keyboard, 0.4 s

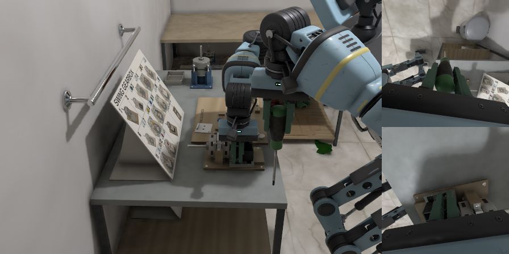R 116 675 952, 0 100 0, -100 0 7, 8. L 169 420 704, 1 100 -1, -96 1 28, 33. Base. Camera 721, -2 51 86, 100 3 0

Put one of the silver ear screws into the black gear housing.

R> r5 x7 L> x33
